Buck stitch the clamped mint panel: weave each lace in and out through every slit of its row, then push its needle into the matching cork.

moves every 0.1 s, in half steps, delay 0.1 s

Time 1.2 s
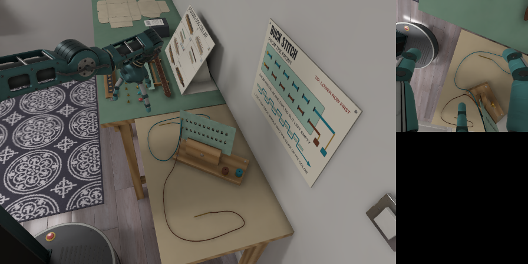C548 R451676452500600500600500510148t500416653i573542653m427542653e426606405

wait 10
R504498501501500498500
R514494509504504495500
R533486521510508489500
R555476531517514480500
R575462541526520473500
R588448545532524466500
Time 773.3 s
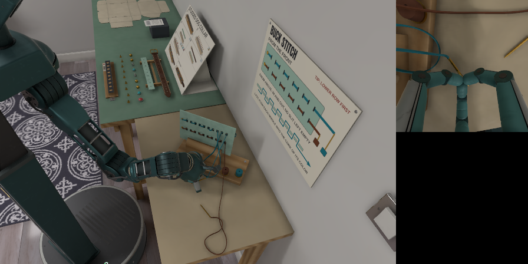C548 R507717382514599508433515428000t500493636i509505637m493504636e440702388

R459516490490510521500
R476520495495506513500
R490526499
R498522500
hold
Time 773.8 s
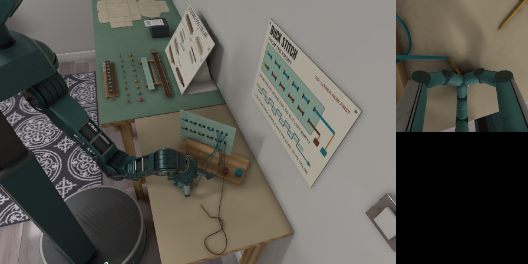C548 R499723380500600501426500432000t500493636i509505637m493504636e439704391

hold
Ri482490485
Rt500509492i484491487m513493488
Rt500502496i493496493m504497494
Rt500494500i502501499m495503499
Rt500491501i505503501m493504501
Rt500490502i506503502m491505502
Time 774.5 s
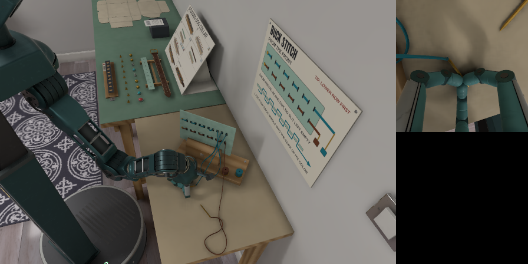C548 R499723380500600501427500432004t500490635i510506635m492505635e438705391

Rt500495501
Rm498501500
hold
Rt500501500
hold
R504500500
R512500503
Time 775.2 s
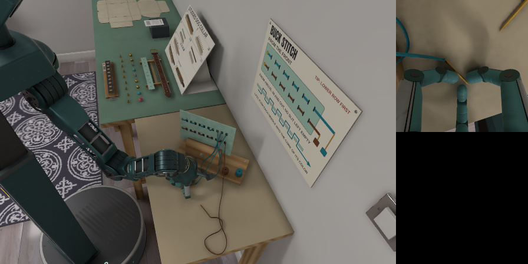C548 R499723380500600501427500432017t500484637i514508636m485509636e438705391

R518500504
R522500504
R522500504
R520500504
R518502504
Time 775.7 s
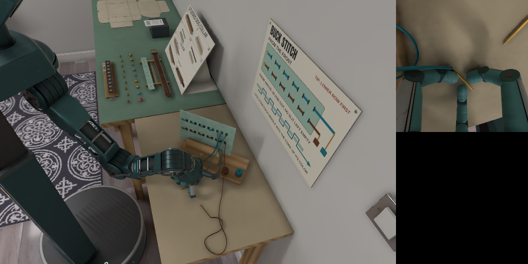C548 R504723381500600501427500432017t500484637i515508637m485509636e441703391

R514506503
R508508503i499500500
hold
Ri500500501m501500501
Rt500499501
Rm500500501
Rt500504501i496498501m504498501
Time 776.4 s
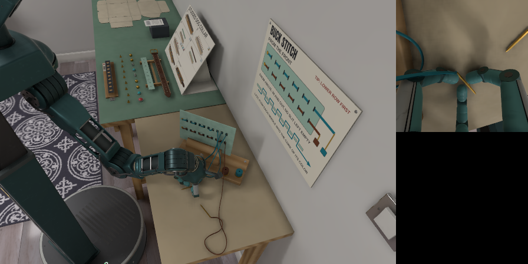C548 R506723381500600501427501432015t500484636i514508636m486508636e442702391

hold
Rt500504500i496498500m504498500
Rt500504500i496498500m504498500
Rt500504500i496498500m504498500
Rt500504501i499499501m504498501
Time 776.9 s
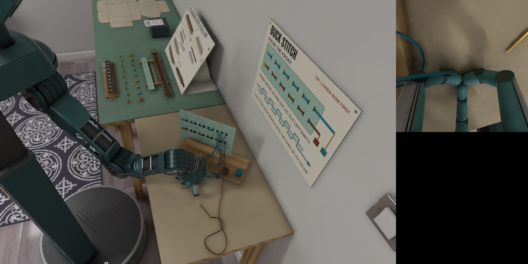C548 R506723381500600501427501432005t500490636i509505636m491505636e443702391

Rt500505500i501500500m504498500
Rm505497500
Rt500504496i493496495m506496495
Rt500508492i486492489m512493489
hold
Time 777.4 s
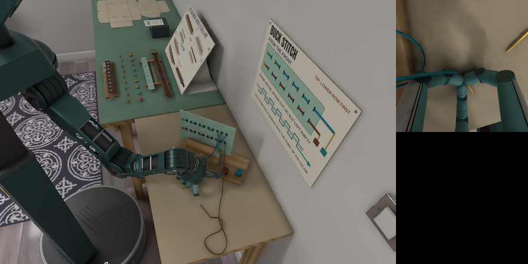C548 R506723382500600501427501432001t500493637i510506636m493504637e443701391

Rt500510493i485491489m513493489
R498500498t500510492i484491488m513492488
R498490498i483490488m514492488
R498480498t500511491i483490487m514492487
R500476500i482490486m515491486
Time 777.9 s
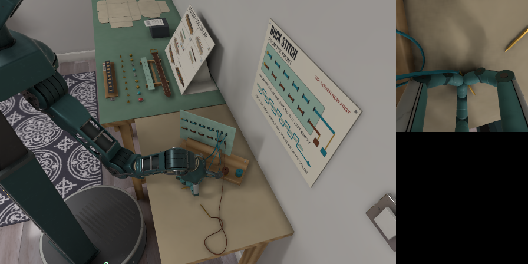C548 R506722381500600501427500432001t500493636i510506636m493504636e443701391

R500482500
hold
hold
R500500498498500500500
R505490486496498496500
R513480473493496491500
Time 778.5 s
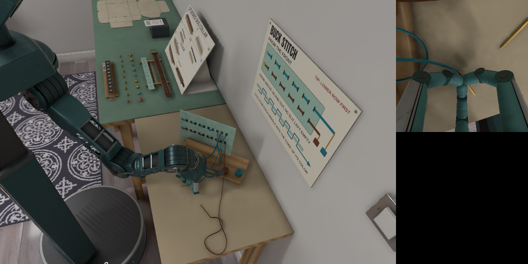C548 R506719381500600500427500432000t500494636i509505636m494503636e444700390

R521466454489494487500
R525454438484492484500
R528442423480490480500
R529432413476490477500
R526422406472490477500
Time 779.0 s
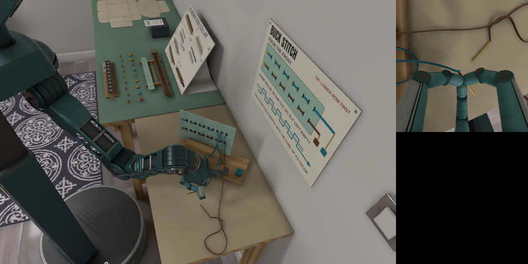C548 R512709367513599489431501427000t500494636i509505636m494503636e447694384

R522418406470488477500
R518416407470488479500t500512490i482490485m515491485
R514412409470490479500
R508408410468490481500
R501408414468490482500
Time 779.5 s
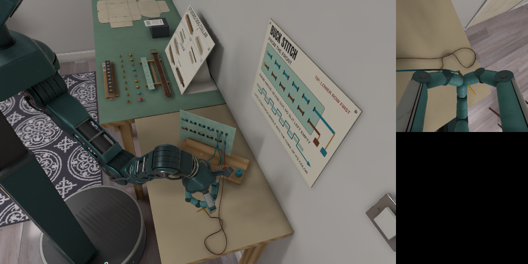C548 R519687342535588467439494421000t500494636i509505636m494503636e450683373

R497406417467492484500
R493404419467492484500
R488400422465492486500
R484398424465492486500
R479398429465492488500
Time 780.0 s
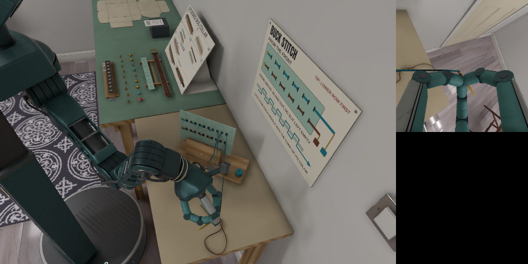C548 R518660319550568447444479420000t500494636i509505636m494503636e450670362

R475396431463492490500
R471394437463492490500
R466392440463494492500
R462392446462494494500
R457392449460496494500
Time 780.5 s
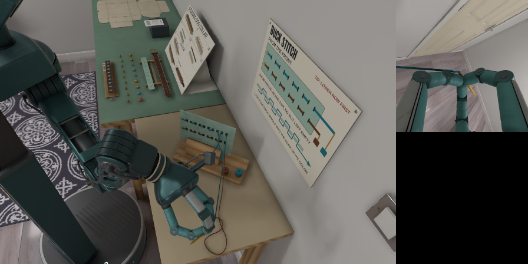C548 R511631300560542432446458427000t500494636i509505636m494503636e445656351

R455390455460496496500
R452388461460496498500
R447388466460496500500
R445388472458496500500
R442388478458496502500
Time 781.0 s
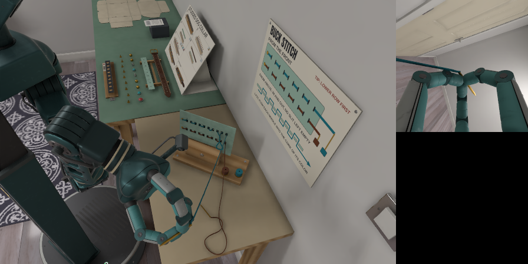C548 R499601288564514424448435444000t500494636i509505636m494503636e438642343

R439390484457498504500
R439394489457500506500
R442400494461500506500
R450414497467500505500
R460432494476500503500
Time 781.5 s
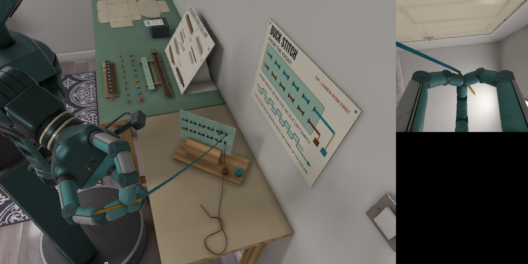C548 R483571284566488426452417472000t500494636i509505636m494503636e429627338

R472448483486500502500
R479460470
R485472470
R488480477
R492482483
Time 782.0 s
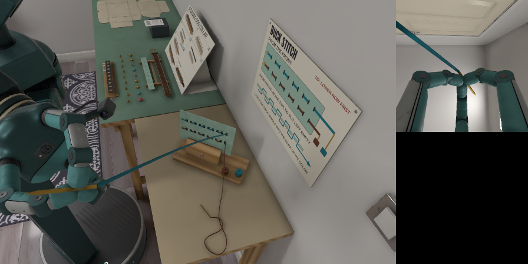C548 R476558279566480428454413481000t500494636i509505636m494503636e421616337

R492484485
R493490489
hold
hold
hold
hold
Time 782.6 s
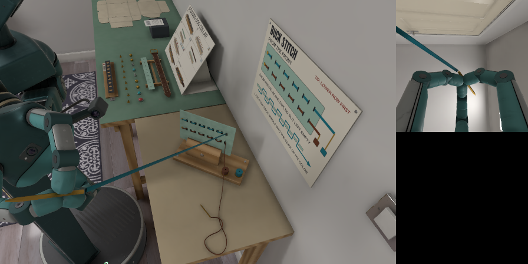C548 R475555276566480428454413481000t500494636i509505636m494503636e419612338

hold
hold
R503510510
R514524524
R533538534512502497500
R552548540525502495500
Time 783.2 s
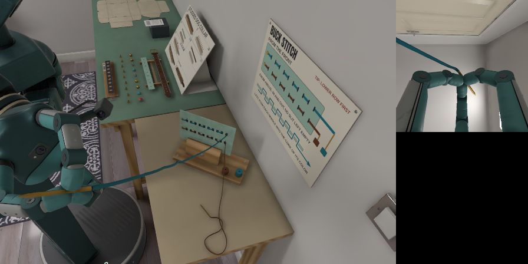C548 R476558279566481427453414481000t500494636i509505636m494503636e421616337

R573556550537504494500
R584564557545506493500
R590566564549508491500
R590570564549510491500
R590568566549508491500
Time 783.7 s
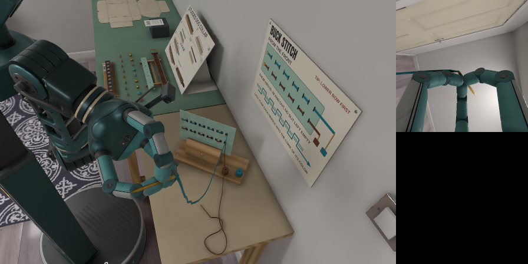C548 R497575293561505421446430454000t500494636i510505636m494503636e438622345

R587568570547508493500
R585568569545508495500
R583570569543508494500
R581572571541506496500
R579574573540506498500
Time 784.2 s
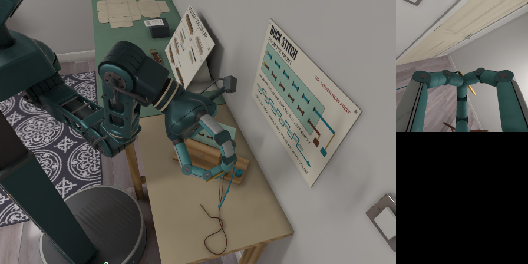C548 R520595312556534424438457434000t500494636i510505636m494503636e455627359

R575576572538508498500
R571580572538508500500
R567584571536508502500
R563588569536510504500
R557594566536512504500
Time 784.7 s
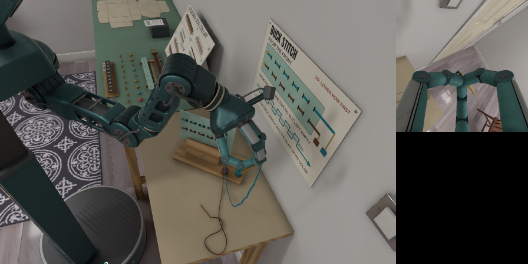C548 R539617331550559437432481429000t500494636i510505636m494503636e464633372

R551598566536512504500
R544604563536514506500
R536608558535516508500
R527612551535520508500
R517618544537522510500
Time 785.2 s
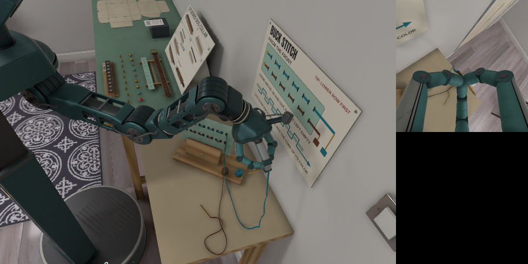C548 R551645348538580454423500436000t500494636i510505636m494503636e469642381

R508622537537524510500
R499624530535528512500
R487626525533532512500
R478626520533534514500
R466624515531536513500
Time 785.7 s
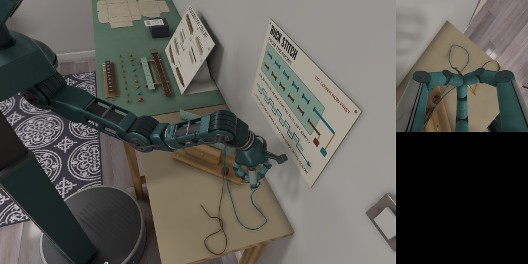C548 R550679358519595476409508460000t500494636i510505636m494503636e469655385

R461620510529538513500
R455614511527540513500
R453604511523538512500
R452586515517530510500
R454566519511522507500
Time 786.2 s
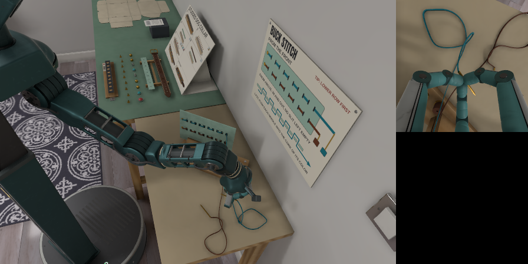C548 R539710361503600496400503495000t500494636i510506636m494503636e463673386

R445544528506512505500
R436528537502504502500
R437520540
R446518534
R468520521
